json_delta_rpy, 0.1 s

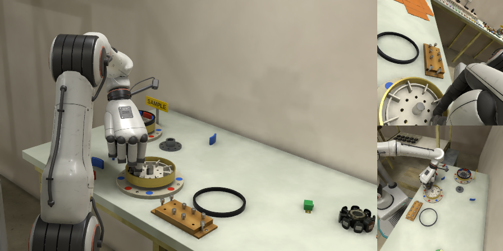R 331 348 899, 3 -1 -100, -13 -99 1, 0, tips 21 56 176, 23 76 178, 9 64 89, -15 61 80, -31 60 72. Base. Camera -106 -846 1544, 41 83 -37, 90 -43 4

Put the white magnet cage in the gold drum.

{"arm": {"thumb": {"thumb_x": 0.5, "thumb_y": -2.0, "thumb_z": 0.3}, "index": {"index_x": -0.2, "index_y": 1.9, "index_z": 0.4}}}
